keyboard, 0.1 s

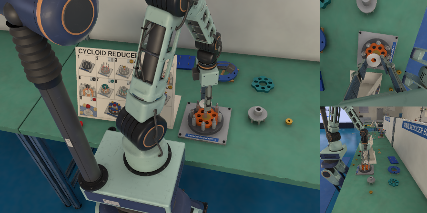R 103 900 844, 0 100 0, 14 0 -99, 47. Base. Camera 1024, -6 74 67, 100 8 0

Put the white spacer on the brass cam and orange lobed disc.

> f6 s1 x5
